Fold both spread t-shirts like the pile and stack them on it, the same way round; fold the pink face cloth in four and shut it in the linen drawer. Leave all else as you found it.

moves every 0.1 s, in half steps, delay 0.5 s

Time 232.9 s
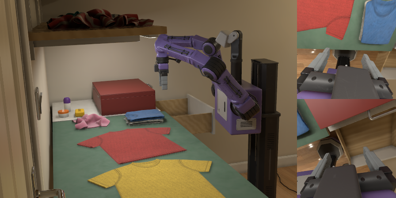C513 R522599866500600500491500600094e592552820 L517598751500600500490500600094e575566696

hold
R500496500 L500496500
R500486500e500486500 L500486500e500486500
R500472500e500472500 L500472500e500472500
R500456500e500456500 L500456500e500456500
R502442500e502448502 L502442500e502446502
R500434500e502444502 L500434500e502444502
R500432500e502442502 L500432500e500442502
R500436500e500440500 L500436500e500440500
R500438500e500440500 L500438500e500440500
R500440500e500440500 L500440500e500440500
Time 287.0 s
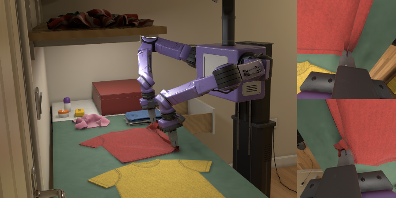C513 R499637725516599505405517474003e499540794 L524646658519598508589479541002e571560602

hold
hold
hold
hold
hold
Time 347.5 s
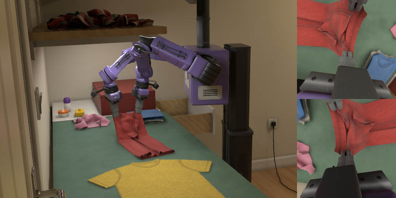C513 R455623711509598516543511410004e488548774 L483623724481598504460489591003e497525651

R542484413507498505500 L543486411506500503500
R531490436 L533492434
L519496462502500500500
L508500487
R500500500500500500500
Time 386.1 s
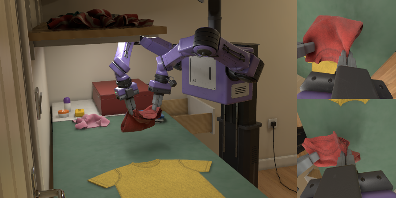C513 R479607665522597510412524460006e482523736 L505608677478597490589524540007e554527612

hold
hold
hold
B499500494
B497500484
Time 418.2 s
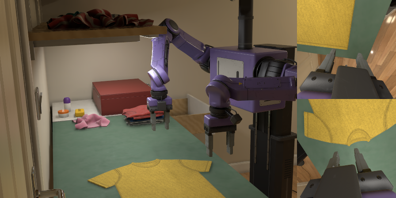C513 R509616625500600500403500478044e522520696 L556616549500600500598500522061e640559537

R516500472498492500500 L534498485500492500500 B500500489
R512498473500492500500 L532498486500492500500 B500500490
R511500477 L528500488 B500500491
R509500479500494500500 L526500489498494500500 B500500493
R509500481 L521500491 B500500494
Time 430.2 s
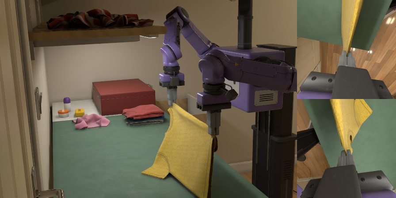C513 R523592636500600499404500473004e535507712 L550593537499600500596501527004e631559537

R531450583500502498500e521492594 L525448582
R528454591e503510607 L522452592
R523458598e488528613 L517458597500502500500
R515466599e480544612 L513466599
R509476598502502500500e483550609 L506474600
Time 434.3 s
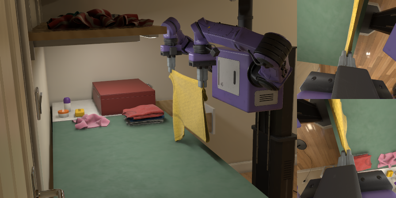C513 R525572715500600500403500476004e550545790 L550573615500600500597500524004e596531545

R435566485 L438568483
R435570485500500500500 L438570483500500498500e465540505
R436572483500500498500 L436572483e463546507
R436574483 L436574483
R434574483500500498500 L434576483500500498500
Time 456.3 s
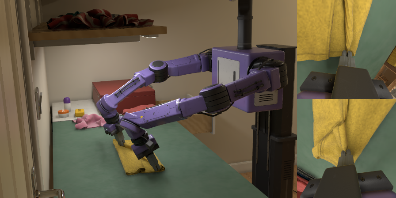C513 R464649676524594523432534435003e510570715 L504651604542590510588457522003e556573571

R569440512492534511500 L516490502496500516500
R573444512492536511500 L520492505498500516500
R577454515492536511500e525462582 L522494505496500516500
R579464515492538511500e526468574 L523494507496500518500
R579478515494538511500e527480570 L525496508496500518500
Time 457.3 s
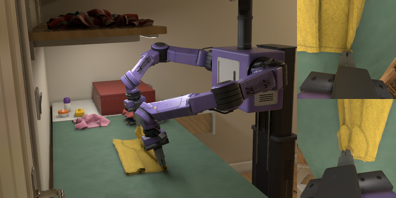C513 R487627680514599506408515464003e513550748 L510646606523597505594476523003e564568559

R572532516499536510500e514506528 L520510505498500516500
R569540514499534510500e511512522 L518510504496500516500e522508487
R565550515499532508500e506518517 L514512504496500514500
R557552512499528508500e501518506 L511512506496500514500
R541540510499520506500
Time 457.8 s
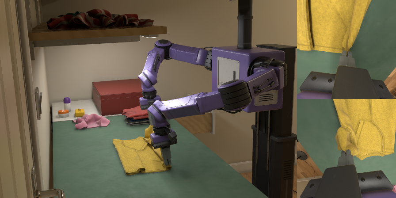C513 R503629683507600501401507489002e518547758 L515647607512599503596488524003e569567554

hold
R510508501
hold
hold
hold
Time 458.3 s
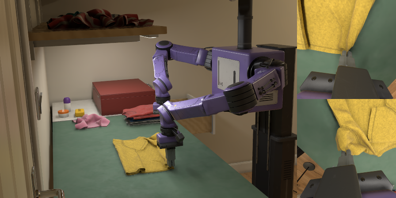C513 R516637686501600500401501511002e520549762 L518650608502600500597498524003e573568551

R514512504500504500500 L506502501
R529524508500510500500 L510504501
R545536510500514500500 L514506500
R555538512500518498500 L518506500
R559540510500518498500 L520508501
R561538511500518500500e493520491 L520506501
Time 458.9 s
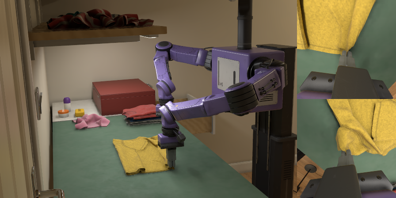C513 R517639686500600500401500514002e520550763 L519650608500600500597500524003e574569550

R559536508500518500500e493524493 L518506500
R555530508500516500500e493522491 L516504502
R540520505500512500500e495516491 L512504502
R522510503e497506495
Re499502496
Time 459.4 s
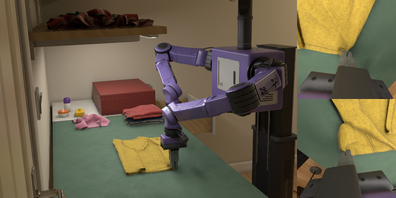C513 R528647688500600500403500525002e519553762 L522651608500600500597500524003e575569549

hold
hold
hold
L506502501500500502513
L512502504500502502525
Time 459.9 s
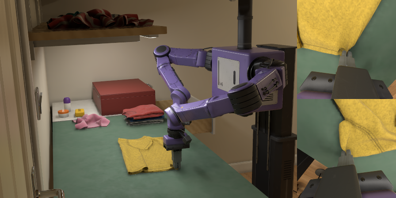C513 R535651689500600500405500532002e518556760 L524652609500600500597500524003e576569549

L516502504
L518498504
L512484504
L504468503
L500470502
hold
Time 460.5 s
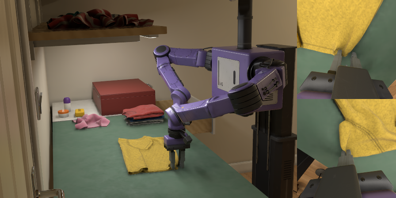C513 R535651689500600500405500533002e518556760 L525652609500600500597500524028e577569548

L500492502
hold
hold
L500500500
L496496501502500500496
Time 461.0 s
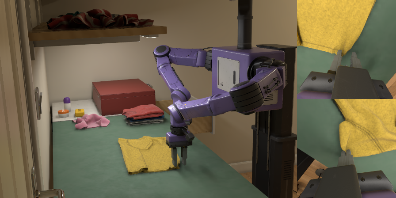C513 R535651689500600500405500533002e518556760 L527648609499600500597501523028e577567547

L478476511508498501500e498500502
L457454522516498504496e493498505
L439444534522498505500
L429446543523500505497
L422462554525500506500
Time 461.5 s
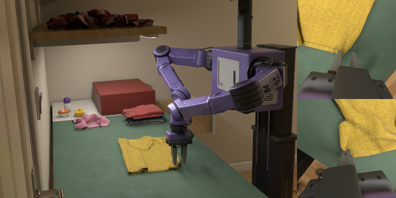C513 R535651689500600500405500533002e518556760 L526648610499600500597501523028e577566548

L417478563525500506497
L411490574525500508500e447524547
L406496584525500508497e444530555
L402498593525500508500e441534564
L401500599525498508500e439536574
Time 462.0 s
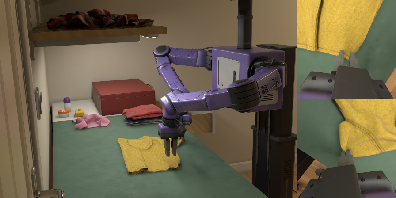C513 R535651689500600500405500533002e518556760 L517640615497599511597500524017e575566549

L405500606527498508500e443534579
L406500610527498508496e445536587
L414500611527500508500e451536590
L420500610525500510500e457536593
L429504607523500509500e463532594
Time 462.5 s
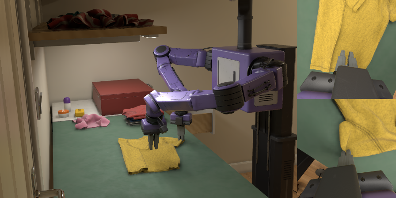C513 R535651689500600500405500533002e518556760 L497638633494595529597499524011e562571561

L435512604519498507495e468530599
L444524599515498506500e472526603
L452536596511498506500e479530610
L459544591509498505500
L466548584510500503500
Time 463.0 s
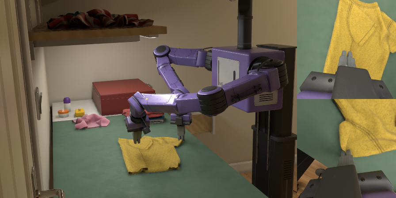C513 R535651689500600500405500533002e518556760 L481637652490589544597499524004e554576576

L478536559
hold
hold
L498502502500498502500
hold
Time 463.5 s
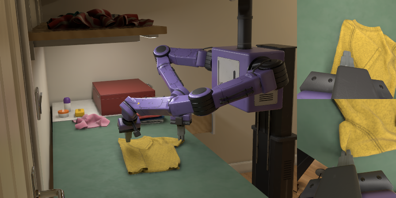C513 R535651689500600500405500533002e518556760 L471643672487584553597499524000e548582597

hold
L500502500
L502506502
L502510502
L502514502
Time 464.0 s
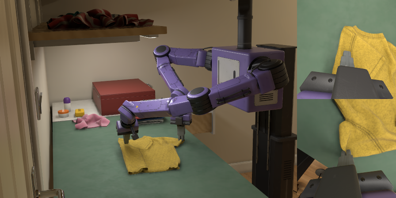C513 R535651689500600500405500533002e518556760 L469646677487583555597500524000e548584608

L502514502
L502512502
L502512500
L500510500
L500510500
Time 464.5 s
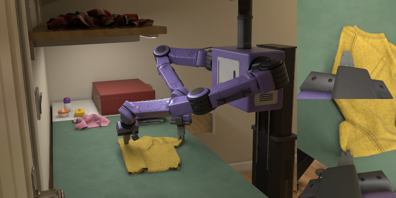C513 R535651689500600500405500533002e518556760 L469647678486583554597500525000e548584608

L500510500
L500508500
L500508500
L500500500
hold
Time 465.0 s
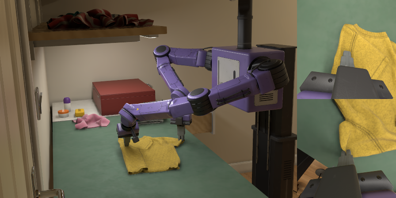C513 R535651689500600500405500533002e518556760 L469650678486583554597500524000e549585609

hold
hold
hold
hold
hold
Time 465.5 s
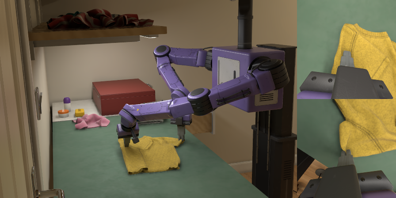C513 R535651689500600500405500533002e518556760 L469650678486583555597500524000e549585610

R504500499
R508502497
R513502496
R514502498
R516500498
R516500500
R516500500
R516500498
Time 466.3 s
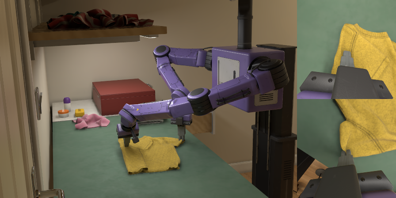C513 R536651689500600500405500533002e517556760 L469650678486583554597500524000e549585610

R514500498
hold
hold
hold
hold
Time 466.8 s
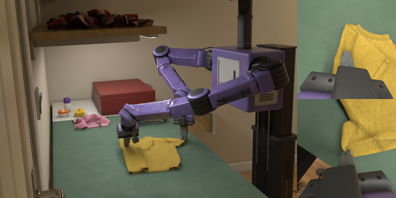C513 R539651689500600500405500533002e517556758 L469650678486583554597500524000e549585610

hold
L506472489492502499510
L509446477486502498508
L517430462482502498500
L527434449480500495504
L539440437479500493500e499454419
L551446426477500493507e504454414
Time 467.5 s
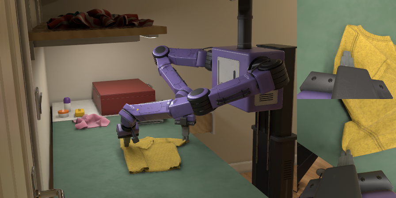C513 R540651688500600500405500533002e516556758 L469650678486583554597500524000e549585610

L564448416475500492500e513450403
L574452405475500492504e520450400
L585458397475500492500
L587464397475502492500
L567476424481502493500
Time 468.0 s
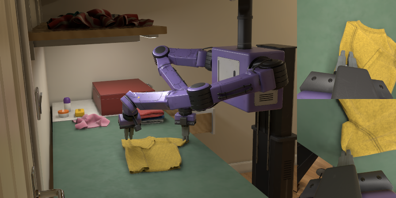C513 R540651688500600500405500533002e516556758 L474637668489590542597501524015e547575595

L538486457
L516496484
R500500502
hold
hold
